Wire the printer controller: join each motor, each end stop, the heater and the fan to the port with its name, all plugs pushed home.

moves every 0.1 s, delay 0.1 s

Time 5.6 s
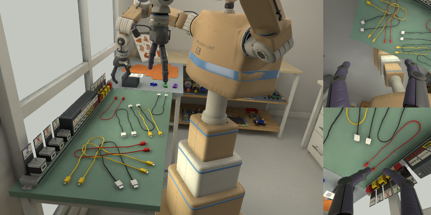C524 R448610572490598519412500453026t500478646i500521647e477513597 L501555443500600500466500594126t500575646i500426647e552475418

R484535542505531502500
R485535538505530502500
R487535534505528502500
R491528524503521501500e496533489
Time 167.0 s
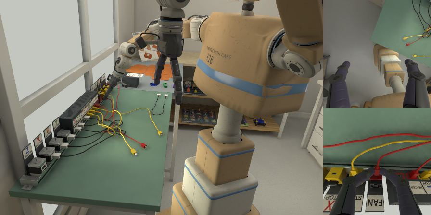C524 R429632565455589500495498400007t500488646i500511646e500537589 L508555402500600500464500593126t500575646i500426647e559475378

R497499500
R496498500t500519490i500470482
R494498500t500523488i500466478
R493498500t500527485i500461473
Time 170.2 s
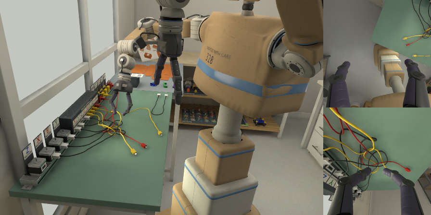C524 R462622493496590457599499488026t500478646i500521646e485534569 L507555401500600500464500593126t500575646i500426647e559475378

R522503445500468500500
R521505445499469500500
R522507444499469500500
R521510447500470501500
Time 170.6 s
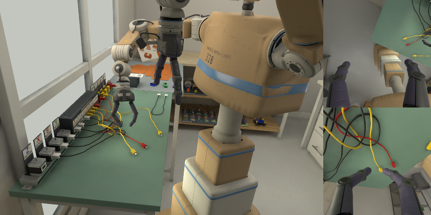C524 R472625470516590459594499534026t500478646i500521646e478536545 L507555401500600500464500593126t500575646i500426647e559475378

R519512453500472501500
R514511464499478501500
R509508479499486501500
R504503491
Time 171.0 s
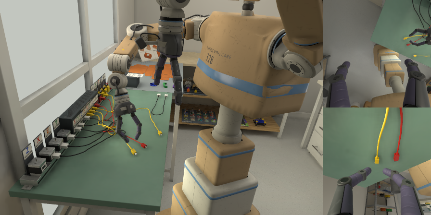C524 R478630455528590466577500563026t500478646i500521646e479539523 L508555401500600500464500593126t500575646i500426647e559475378

R502500498500499500500
R501499501500500500500
hold
R501500500
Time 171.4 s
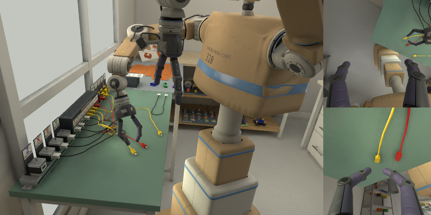C524 R479631454529590467577499564026t500478646i500521646e479539522 L508555401500600500464500593126t500575646i500426647e559475378

R501506500504502503500
R502513500507504506500
R503519500508505506500
R503522500507504505500
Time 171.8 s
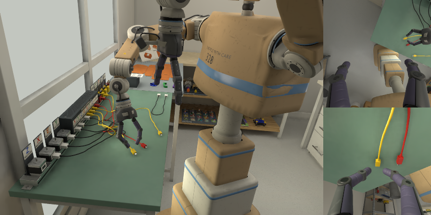C524 R479636454522594473579499561026t500478646i500521646e481541518 L508555401500600500464500593126t500575646i500426647e559475378

R501517500
R501510500t500504500i500496500
R501504501
Rt500504500i500496500
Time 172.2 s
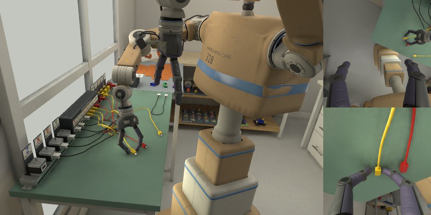C524 R479641454519595475580500559022t500480646i500519646e482544515 L508555401500600500464500593126t500575646i500426647e559475378

Rt500505500i500496500
Ri500496500
Rt500505500i500496500
Rt500505500i500496500
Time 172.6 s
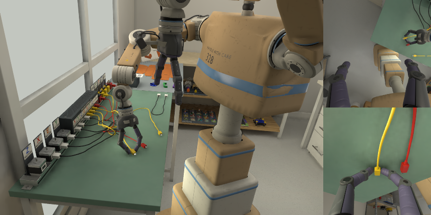C524 R479641453518595475580500559014t500484646i500515646e482544515 L508555401500600500464500593126t500575646i500426647e559475378

Rt500505500i500496500
Rt500501500i500499500
Rt500515493i500479490
Rt500529483i500461474
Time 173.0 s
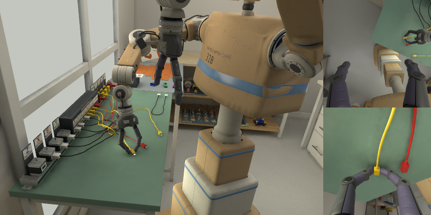C524 R479641454518595475580500559010t500486646i500512646e482544515 L508555401500600500464500593126t500575646i500426647e559475378

Rt500537474i500452459
Rt500536475
R502496502t500535476
R502490504500501500500i500452460
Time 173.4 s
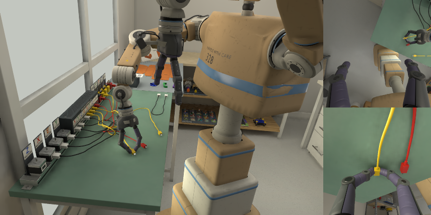C524 R479641454519595475580500559007t500488644i500511645e482544515 L508555401500600500464500593126t500575646i500426647e559475378

R500479510500506500500t500532479i500454463e493485514
R498471519499511499500t500528484i500459471
R496470533499518499500t500523488i500466479
R494473545498523499500t500522489i500467480
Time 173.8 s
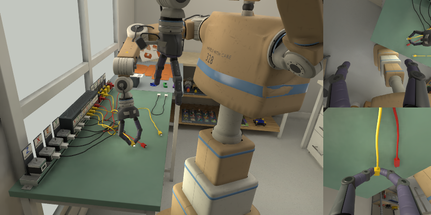C524 R477631462514595472589500546007t500488645i500511646e478537528 L508555401500600500464500593126t500575646i500426647e559475378

R492478554498525499500t500525486i500463475
R491484557498526499500t500529483i500459470
R492488559498526499500t500532479i500455465
R492490559498526499500t500535476i500452460
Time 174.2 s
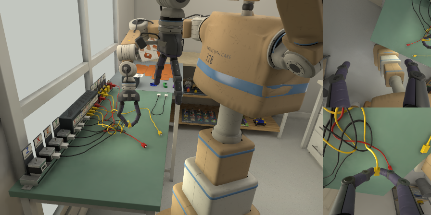C524 R472624485503594465600500509007t500488645i500511645e480535558 L508555401500600500464500593126t500575646i500426647e559475378

R491492559499526499500e525495554
R491493558499526500500t500533479i500454463e529494550
R491494557498526501500t500528484i500459471e532494545
R491496557498526501500t500522489i500466479e535498541
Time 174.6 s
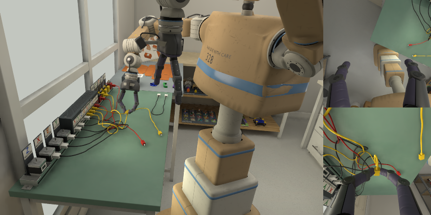C524 R466622510489592464596500471007t500488645i500511645e492532581 L508555402500600500464500593126t500575646i500426647e559475378

R490496559499526501500t500517492i500473485e537499537
R490497558499526501500t500516493i500474487e535500529
R490498556499526501500e533498524
R490500556499526501500
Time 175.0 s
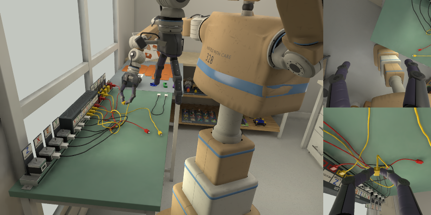C524 R460621535474591469577500436008t500487645i500511646e508532596 L508555402500600500464500593126t500575646i500426647e559475378

R490501557499526501500
R489501556499526502500
R489502556500525502500
R488504557500526502500
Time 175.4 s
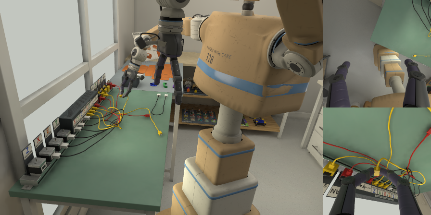C524 R454622560462590479547499412008t500487645i500511646e519531603 L508555402500600500464500593126t500575646i500426647e558475378

R488507555500526502500t500519491i500472484
R487509555500526503500t500517492i500474486
R486513550501525503500t500521490i500469482
R486516542501523502500t500524487i500464477
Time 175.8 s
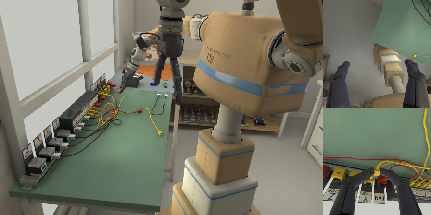C524 R447627583455589494511499401008t500487645i500512646e521531603 L508555402500600500464500593126t500575646i500426647e558475378

R489516530501518501500t500528484i500460472
R492512518501512501500t500531481i500456467
R497506508501506501500t500533478i500453461
Rt500534476i500451458
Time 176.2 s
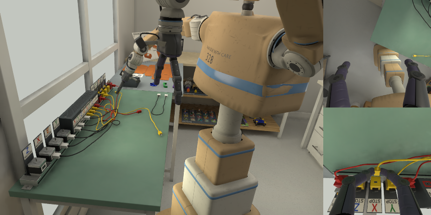C524 R442633593453588504491500400007t500488645i500512646e516533601 L507555401500600500464500593126t500575646i500426647e559475378

Rt500534477
Rt500532480i500453462
Rt500527484i500458470
Rt500521489i500464478
R498497500499499501500t500516493i500472485
R488496501498496503500t500515493i500473485
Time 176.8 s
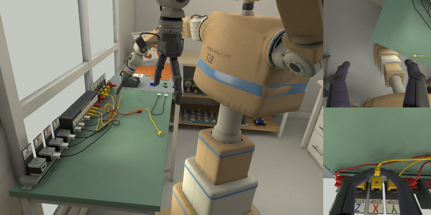C524 R442633593453588504491500400007t500488645i500512646e516533601 L508555402500600500464500593126t500575646i500426647e559475378

R480496502498494504500
R479497503499496503500t500517492i500472485
R481498502t500516492i500473485
R488498501
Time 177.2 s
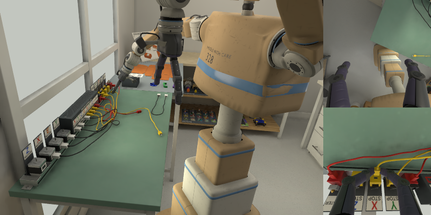C524 R434632594450586499497497400008t500487645i500512646e511535598 L508555402500600500464500593126t500575646i500426647e558475378

R496498500500500500500
R499497500
R499497500
R498498500
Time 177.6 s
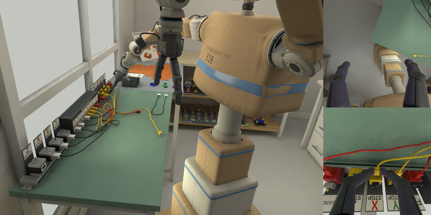C524 R431632594450587499497497400008t500487645i500512646e510535597 L508555402500600500464500593126t500575646i500426647e559475378

R497499500t500519491i500470483
R496499500t500523488i500465478e491499495
R495498499t500526485i500461472e492499495
R494497499t500530482i500457467
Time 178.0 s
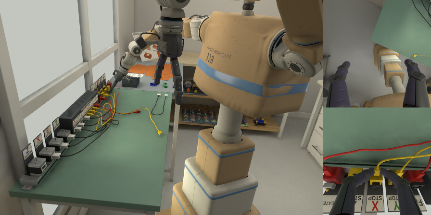C524 R430633594450587499497497400007t500488645i500512646e508535596 L508555402500600500464500593126t500575646i500426647e558476378

R493497500t500533479i500453462
R491497500t500534477i500452458
R490497499
R489497499
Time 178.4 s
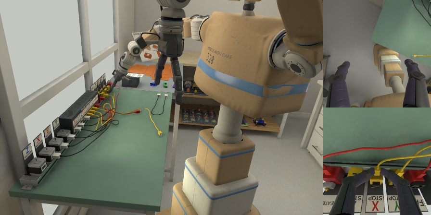C524 R430633594451587499497497400007t500489644i500512645e507536595 L508555401500600500464500593126t500575646i500426647e558476378

R488497499t500534476i500452460
hold
hold
hold
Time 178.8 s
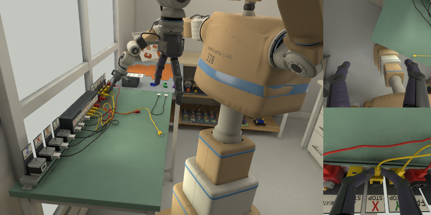C524 R429633594451587499497497400006t500489644i500512645e506536595 L508555401500600500464500593126t500575646i500426647e558476378

R496497499500500501500t500523487i500464478
R501497499t500506498i500490497
R501498499500500500500t500499500i500501500
Rt500497500i500503500
R502495498
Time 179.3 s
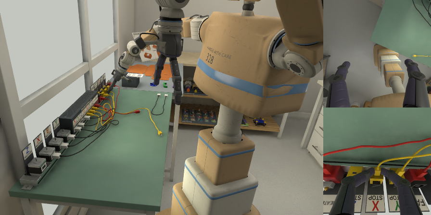C524 R429633594452587499497497400011t500487644i500514646e507535595 L507555402500600500464500593126t500575646i500426647e558476378

R504491497500498501500
R508485497500492500500
R510482496500485499500t500497500i500504500
R512482493500477499500t500496501
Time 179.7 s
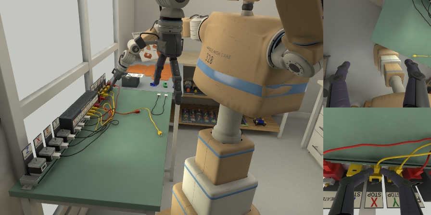C524 R430629593452587495505497400014t500485644i500516646e511533598 L507555402500600500464500593126t500575646i500426647e559476378

R514485489501469499500t500495501i500504500
R516488487501465498500i500503501
R516490486501464498500t500498501
R516492484501463498500
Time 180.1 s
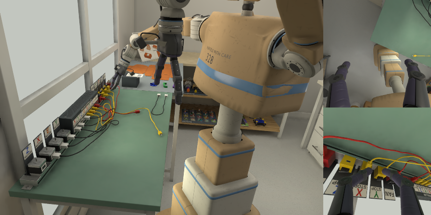C524 R437623589460589476548498413024t500480645i500520646e513532600 L508555402500600500464500593126t500575646i500426647e559476378

R515494483501464499500
R516495482502464499500t500499500
R516495482502464499500
R515496482502464499500
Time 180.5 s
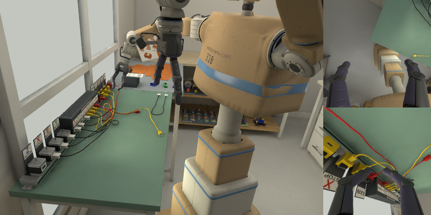C524 R443622581479590461586498449026t500479646i500521647e507532596 L508555402500600500464500593126t500575646i500426647e559476378

R515497481502463500500
R515498481502463500500
R516498481503463500500
R515498481503464500500e476500476
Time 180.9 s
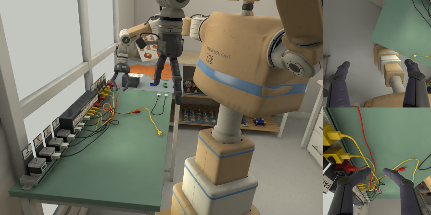C524 R450621574501591459600499501026t500478646i500521647e498530588 L507555401500600500464500593126t500575646i500426647e559476378

R516499480502464500500e478503476
R516500480502464501500
R516500480502464501500
R516501480501464501500
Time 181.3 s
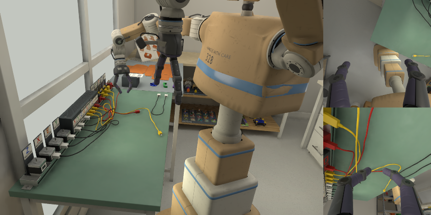C524 R457622566520592468585499552026t500478646i500521647e492529580 L507555401500600500464500593126t500575646i500426647e559476378

R516501479501463501500
R516501480501464502500
R516502480501465502500
R516503480501464502500e491499487
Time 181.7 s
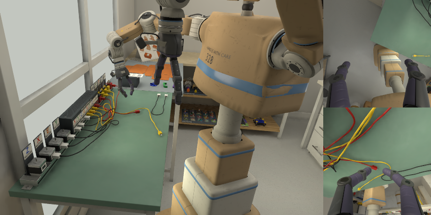C524 R464623559532593484546500589026t500478646i500521647e488527575 L507555401500600500464500593126t500575646i500426647e559476378

R516504480501464502500
R517505480500464501500
R515506481499465501500
R514508484499466502500
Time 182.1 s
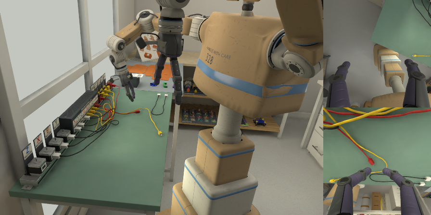C524 R470626551533594502494500600026t500478646i500521647e485526570 L508555401500600500464500593126t500575646i500426647e559476378

R512509486500469502500
R508508490500477501500
R506506494499484501500e497507494
R503502498499493501500e500508501
